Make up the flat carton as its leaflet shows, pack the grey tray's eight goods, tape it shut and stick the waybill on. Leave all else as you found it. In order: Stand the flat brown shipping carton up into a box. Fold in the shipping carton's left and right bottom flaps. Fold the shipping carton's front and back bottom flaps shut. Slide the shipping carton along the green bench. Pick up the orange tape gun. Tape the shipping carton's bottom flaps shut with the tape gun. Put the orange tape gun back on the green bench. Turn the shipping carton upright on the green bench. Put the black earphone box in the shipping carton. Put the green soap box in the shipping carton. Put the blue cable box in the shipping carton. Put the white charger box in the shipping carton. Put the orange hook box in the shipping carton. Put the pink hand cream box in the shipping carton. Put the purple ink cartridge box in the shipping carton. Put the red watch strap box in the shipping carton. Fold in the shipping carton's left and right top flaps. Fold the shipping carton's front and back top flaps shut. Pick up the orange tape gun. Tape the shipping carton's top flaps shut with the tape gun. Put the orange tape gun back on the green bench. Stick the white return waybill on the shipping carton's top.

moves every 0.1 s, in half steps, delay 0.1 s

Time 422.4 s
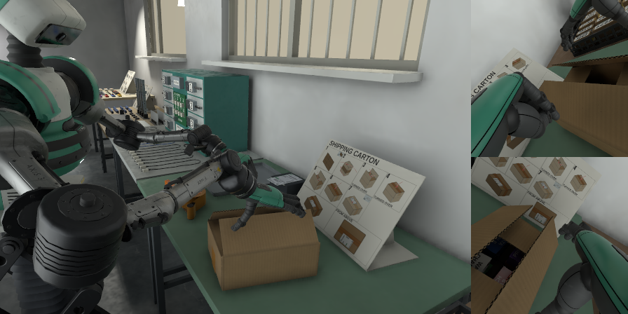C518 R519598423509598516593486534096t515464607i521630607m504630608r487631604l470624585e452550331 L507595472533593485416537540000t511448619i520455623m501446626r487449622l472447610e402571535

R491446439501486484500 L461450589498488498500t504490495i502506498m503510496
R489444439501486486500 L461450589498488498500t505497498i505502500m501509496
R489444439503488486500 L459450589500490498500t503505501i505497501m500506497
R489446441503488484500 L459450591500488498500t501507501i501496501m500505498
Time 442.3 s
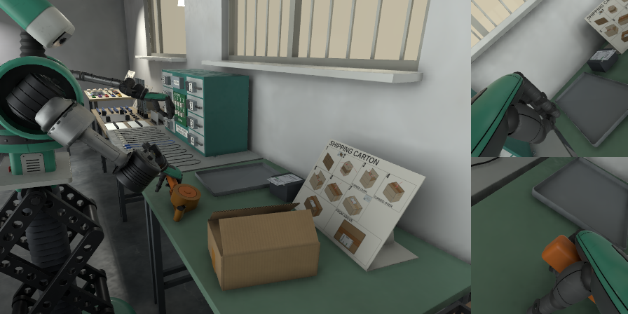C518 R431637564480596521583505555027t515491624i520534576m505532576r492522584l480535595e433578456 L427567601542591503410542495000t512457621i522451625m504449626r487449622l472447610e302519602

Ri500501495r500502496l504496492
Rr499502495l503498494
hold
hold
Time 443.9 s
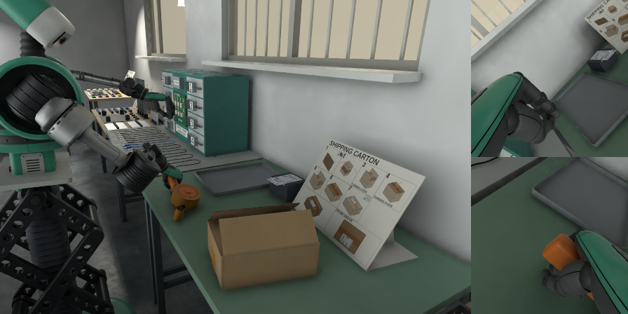C518 R431638564479596521583506555000t517546621i519536575m505535575r492528574l481528573e433578456 L427567601542591503410542495000t512457621i522451625m504449626r487449622l472447610e302519602

hold
R498474499e511490500
R498448499t503522491e518482498
R501420498t503518492e522478497
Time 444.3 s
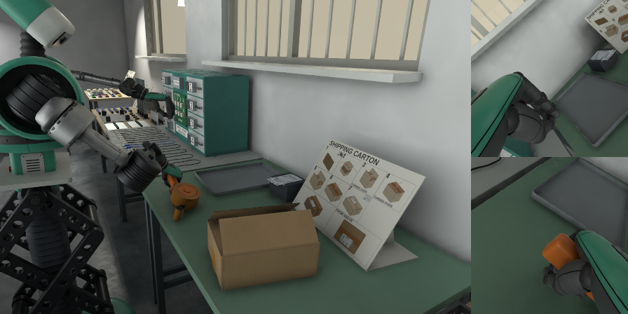C518 R430634565479595522583505555000t515549619i520537576m506535575r492528575l482528574e434577456 L428567601542591503410542495000t512457621i522451625m504449626r487449622l472447610e302519602

R503402492499498497500t503517493e527472495
R517402470499490491500t503516493
R533416444499484485500t502515493
R543428429500478483500t501515493
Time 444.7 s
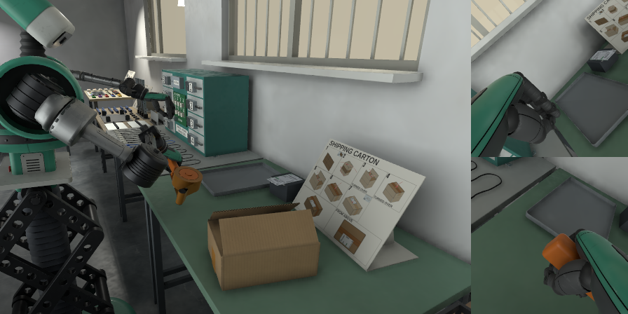C518 R433615560482595524581501559000t513549619i520537576m506534575r492528575l481528574e439572452 L427567601542591502410543495000t512457621i522451625m504449626r487449622l472447610e302519602

R548434422501476481500
R549438420501474479500e534448408
R549438420501474479500
R549438420501474479500
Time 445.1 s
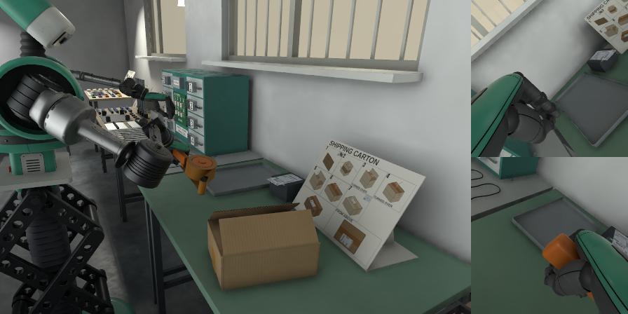C518 R444602544491596525569488572000t513550618i520537576m505534575r492528575l481528574e447563432 L428567601542591502410542495000t512457621i522451625m504449626r487449622l472447610e302519602

R549438420501476479500
R549438420501478479500
R549436420501478479500
R549438420501480481500
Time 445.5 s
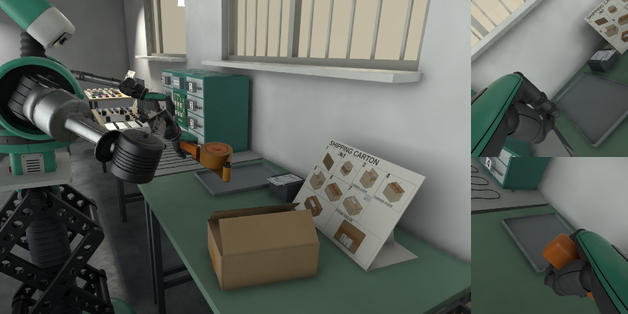C518 R454589527500596527553477582000t513550618i520537576m505534575r492528575l481528574e447552411 L428567601542591502410542495000t512457621i522451625m504449626r487449622l472447610e302519602

R549438420500482483500
R547438419501486485500
R547436419500488487500
R547436417500490489500
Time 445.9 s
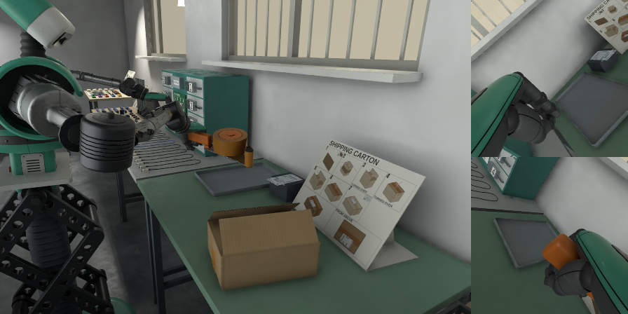C518 R465577510506595529540470587000t513549618i520537576m505534575r492528575l481528574e440538392 L428567601542591502410542495000t512457621i522451625m504449626r487449622l472447610e302519602

R547436417499492491500
R546436417499494491500
R543438424
R526460452
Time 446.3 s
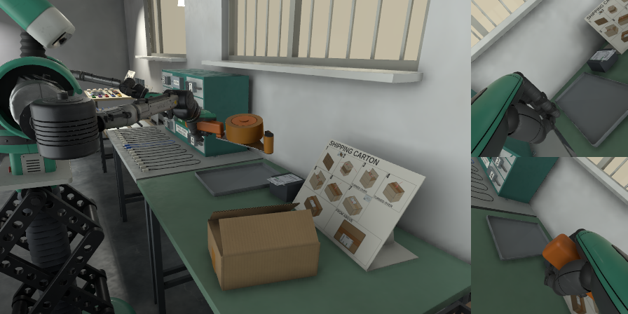C518 R474564492510595531533468589000t513549618i520537576m505534575r492528575l481528574e429529380 L428567601542591502410542495000t512457621i522451625m504449626r487449622l472447610e302519602

R511484483
hold
hold
R498496499498500495500
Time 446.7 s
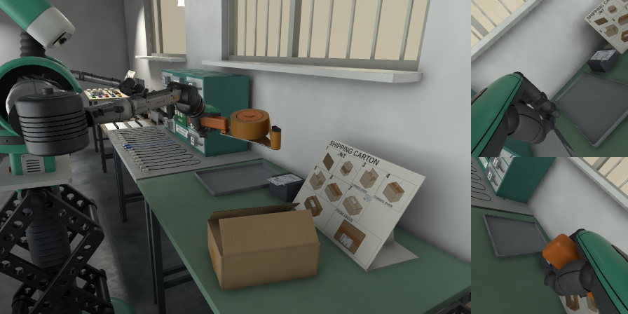C518 R477561488509595530533468589000t513549618i520537576m505534575r492528574l481528574e426526377 L428567601542591503410542495000t512457621i522451625m504449626r487449622l472447610e302519602

hold
R499496497498500495500 B500499500
B499495500
B498489500
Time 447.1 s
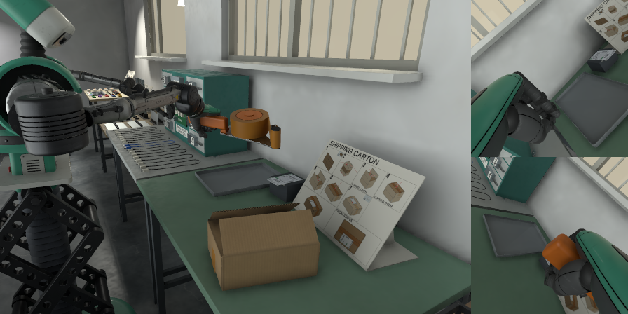C518 R477561488510595530533468589000t513549618i520537576m505534575r492528574l481528574e426526377 L428567601542591502410542495000t512457621i522451625m504449626r487449622l472447610e302519602

R501498496497500497500 B497482500
B497476500
B496470500
B495466500
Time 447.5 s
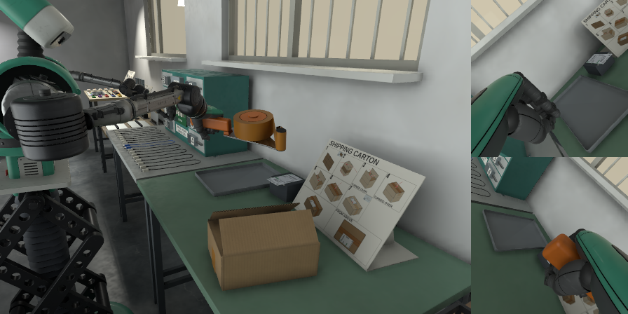C518 R480561480510595529533469589000t513549618i520537576m505534575r492528574l481528574e429526370 L430567593542591502410543495000t512457621i522451625m504449626r487449622l472447610e305519595

B494461500
R497496497498500495500 B494457500
B493453500
B493450500
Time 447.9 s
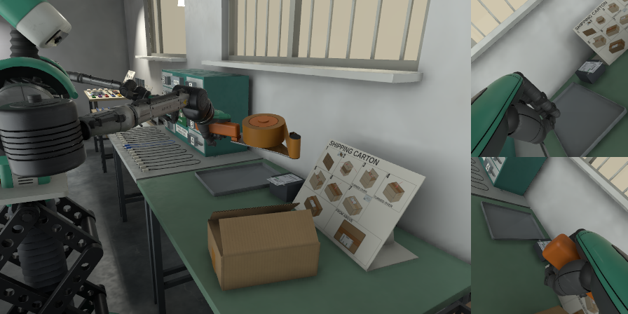C518 R485561463511595529533469589000t513549618i520537576m505534575r492528574l481528574e434526355 L436567576542591502410542495000t512457621i522451625m504449626r487449622l472447610e310519579

R501498496 B492448499
B492447499
B492446500
B492445500
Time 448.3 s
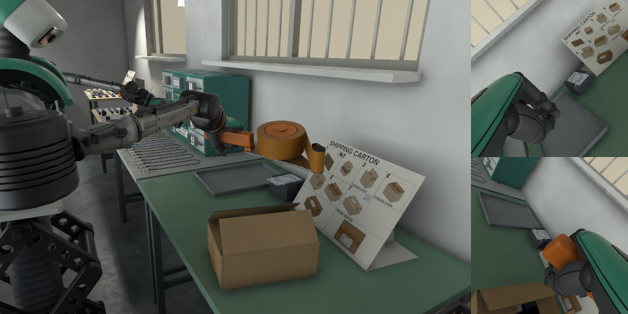C518 R493561441511595529533469589000t513549618i520537576m505534575r492528574l481528574e441526333 L444567554542591503410542495000t512457621i522451625m504449626r487449622l472447610e318519558

B492446500
B493447500
B493449500
B493452500
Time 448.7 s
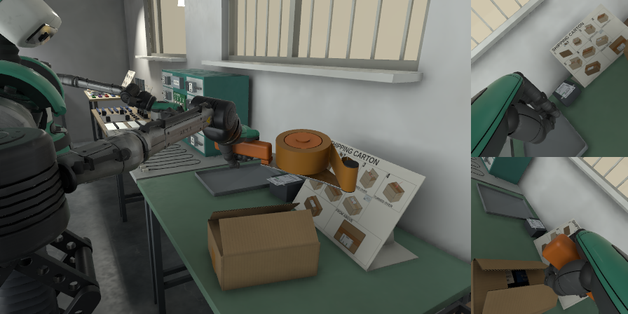C518 R501561419511595529533469589000t513549618i520537576m505534575r492528574l481528574e449526311 L452567532542591503410542495000t512457621i522451625m504449626r487449622l472447610e326519536

B493456500
B494460500
B495465500
B496470500
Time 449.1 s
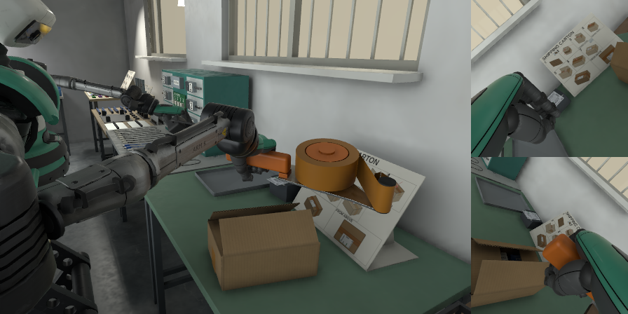C518 R507561403511595530533469589000t513549618i520537576m505534575r492528574l481528574e456526293 L458567516542591503410542495000t512457621i522451625m504449626r487449622l472447610e333519517

B496475499
B497480499
B498486500
B499493501
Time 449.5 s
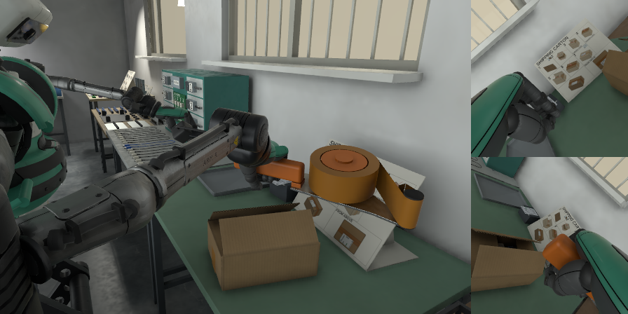C518 R511561391511595530533469589000t513549618i520537576m505534575r492528574l481528574e460526282 L462567504542591503410542495000t512457621i522451625m504449626r487449622l472447610e337519507

hold
hold
hold
hold
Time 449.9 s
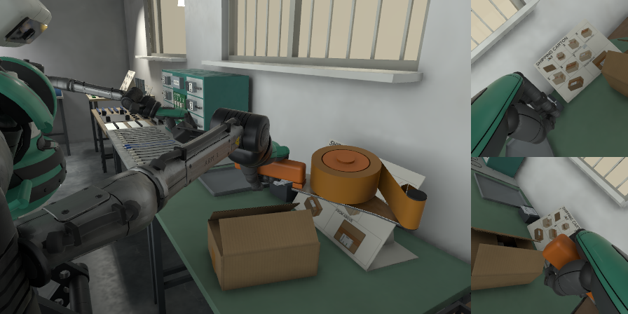C518 R511561391511595529533469589000t513549618i520537576m505534575r492528574l481528574e460526280 L462567504542591502410542495000t512457621i522451625m504449626r487449622l472447610e337519505

hold
R520488514511500504500 L510504474510512497500t499501501m500501499r500499500
R542478537523502513500 L519512454521524495500t499513503i502489503m500489502r499487503l497489502
R555476554528502517500 L526518446523528496500t498535504i502467504m499466503r499470504l496470501
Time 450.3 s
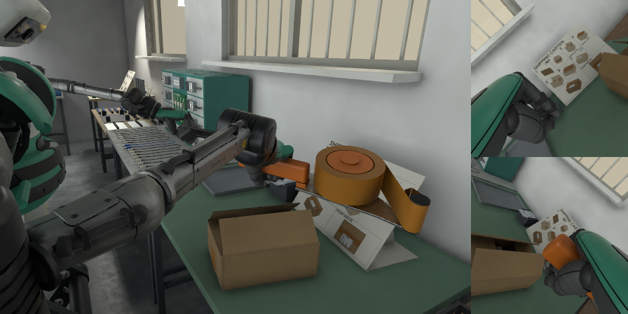C518 R514559393507593535535464587000t513549618i520537576m505534575r492528574l481528574e461527281 L464568500544590504410544503000t511457621i522451625m504449626r487448622l472446610e337521505

R558474562529504519500 L527518444523528496500t501546502i500456502m500455500r499458501l499460496
R560472569529504519500 L525516443524530494500t502535500i500461498m501467498r501463497
R559470573528504517500 L522514444525530494500t502522498i498476496m501482497l501482494
R557470576528506517500 L522514444525528494500t502509499m500491498r501491497l502490496
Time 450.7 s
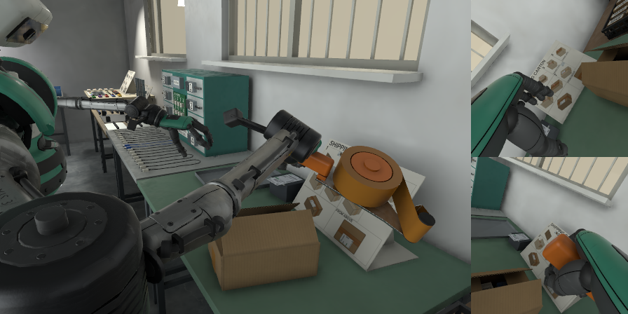C518 R526554408493583556544453576000t513549618i520537576m505534575r492528574l481528574e472534291 L470572489548587511415544530084t512503624i523405627m504404627r487402624l470406607e342537507

R559470579528508517500e545530574 L523514442524528494500
R555472582527508518500e541526579 L525516443524530494500i499499500m500498499l502498499
R553472581525508518500e536526583 L524516445524530494500t501500500i500499500
R550472580525510518500e527526582 L522516444523528496500
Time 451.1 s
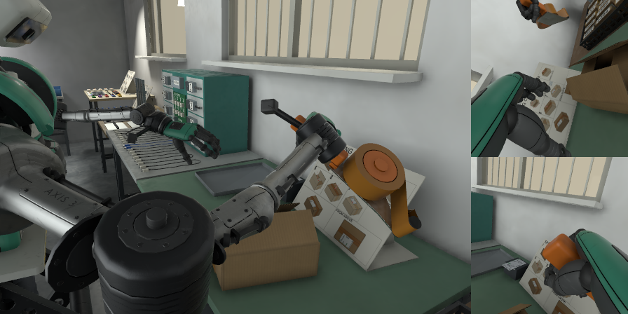C518 R538548426483567573556446563000t513549618i520537576m505534575r492528574l481528574e482541308 L475575477555582515426539555096t513509624i521398626m504398625r487398622l472398604e350549506

R544472578526510516500e521524582 L522516444523528496500
R536474575527510518500e515522580 L522516444524528494500t501499500
R533474572527510518500e509522580 L522514444524530494500
R528476568527510518500e504522578 L522514444523530496500
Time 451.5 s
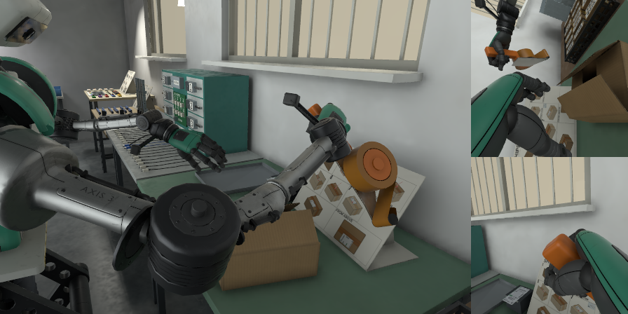C518 R547543443478546586569445547000t513549618i520537576m505534575r492528574l481528574e487547326 L481579465561577518441529575096t514509624i521398625m504398625r487398621l472398604e359557504

R524476564525510518500e499520574 L524514447523528496500
R519478560525512518500e494520570 L522514444524528494500
R512478555527512518500e489520564 L522516444524528494500
R505480551527510518500e484522560 L522514444524528494500
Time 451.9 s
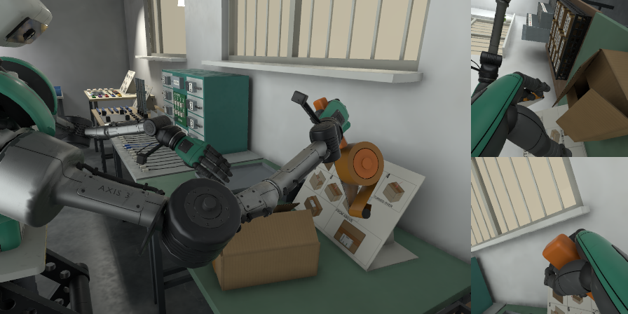C518 R553538457479524595580449531000t513549618i520537576m505534575r492528574l481528574e487553343 L487582453568572517460516590095t515508624i521398625m504398625r487398621l472398604e370562502

R500484547527510520500e481526557 L522520444521528495500
R493484542527512520500 L521540442516522497500
R489484536524512517500 L517556442510514497500
R492488521516508510500 L507540462505506498500
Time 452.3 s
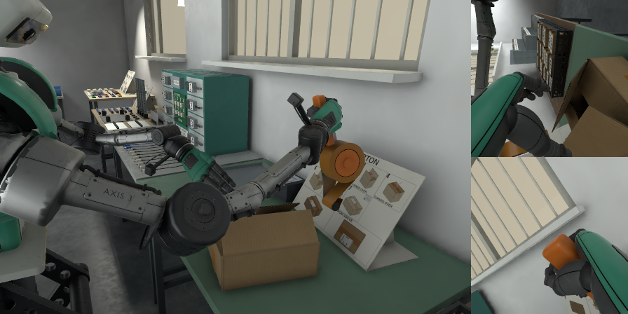C518 R553535467485501599590458514000t513549618i520537576m505534575r492528574l481528573e483558356 L492589441572568515477503597095t515508624i521398625m504398625r487398621l472398604e381566498

hold
hold
hold
R498498499498500499500
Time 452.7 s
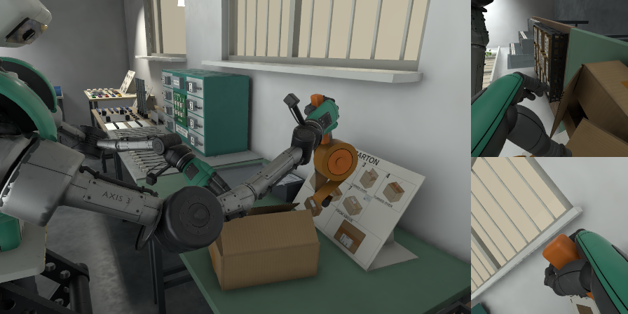C518 R553534468487495599592461510000t513549618i520537576m505534575r492528574l481528573e480561360 L493593438573567515479502598095t515508624i521398625m504398625r487398621l472398604e383569496

hold
L500498500
hold
L500498500
R498496499
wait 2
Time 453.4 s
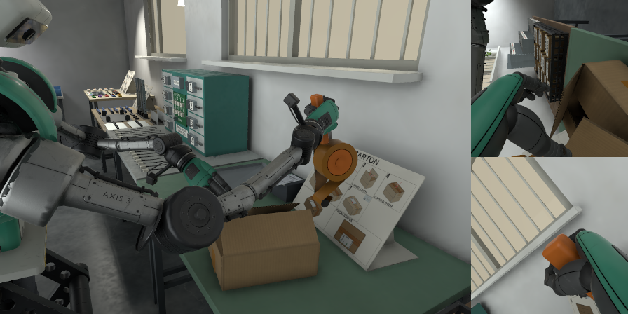C518 R553534468487495599592461510000t513549618i520537576m505534575r492528574l481528573e480561360 L493592438573567515479502598095t515508624i521398625m504398625r487398621l472398604e383569496

R508514503499500502500 L498512499t500492501i500504500m500506500r500506500l500504502
R518532504498500506500 L498526499t500486501i500509500m500511500r500512500l500509504
R521542506495500507500 L500532500t500487500i500511499m500512500r500512500l500509504
R524538504495500507500 L500530500t500496500i500510500m500505500r500505500l500507503
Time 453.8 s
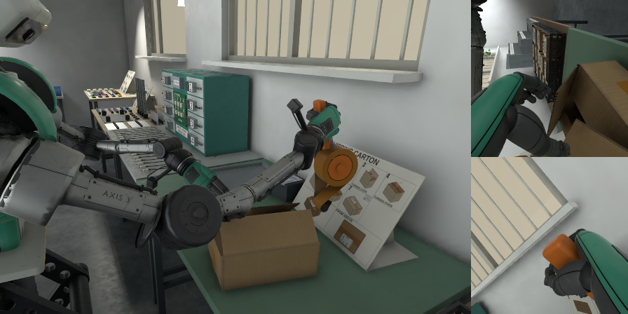C518 R556539469488495599593465510000t513549618i520537576m505534575r492528574l481528573e479561362 L493596438573567515479502598077t515498625i521406626m504406625r487407621l472405607e382569496

R522538504497500508500 L498530499t500497500i500504500m500505500r500505500l500505502
R520538503497500508500 L498530499t500496500m500501500r500505500l500505501
R516538504495500507500 L498532499t500489500i500503500m500502500r500505500
R512538502496500505500 L498532499t501491500l500502500
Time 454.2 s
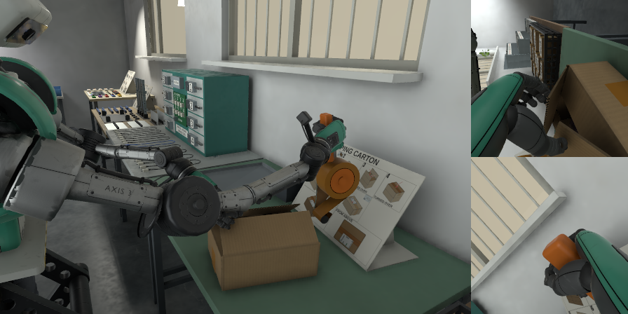C518 R560548470487495599595471511000t513549618i520537576m505534575r492528574l481528573e478559367 L493603438573567514479502598066t514492624i521411625m504411625r487414621l472413609e382571494

R508538501497502503500 L498534499t502494500i500505500m500502500r500502500l500502500
R504536499497502503500 L500534500t502495500i500504500m500503500r500503500l500503500
R499534497497500503500 L499534502t502499500i501504500m500504500r500498500l500499500
R495532496 L497534501t502499500l500496500
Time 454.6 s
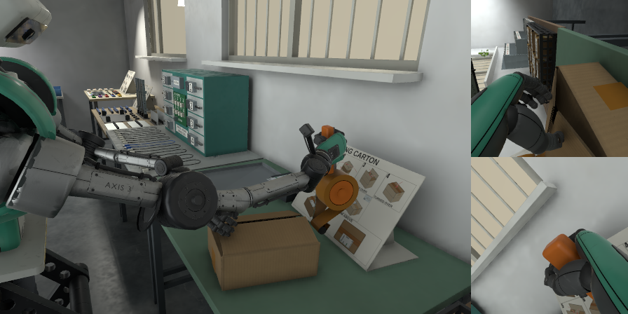C518 R561557470488496599596475511000t513549618i520537576m505534575r492528574l481528573e477558371 L493609438573566514479502598053t513483624i520416625m504414625r487417621l472416609e381573493

R494532498 L499536502t502503500i501501500m500501500
R492534497497500501500 L499538502t503505500i501499500m500499500
R488526498 L499532502t503506501i501497501
R484520496 L499530504t503506501i502496501
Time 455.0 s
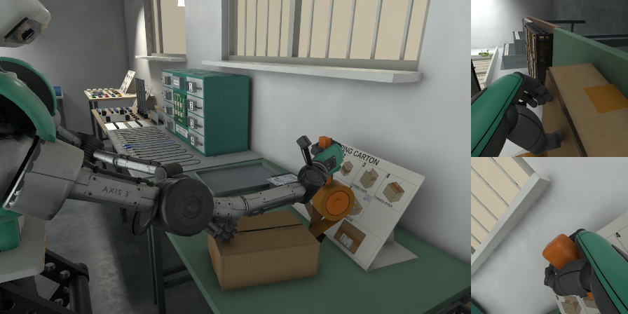C518 R559564469488497599596476511000t513549618i520537576m505534575r492528574l481528573e476561371 L493613437574566514479503598051t511483624i518420625m504415625r487414621l472411609e380574492

R480512497 L501530504t504506501m500499500
R475506497 Lt504506500
R474500497
R472500496 Li504495500
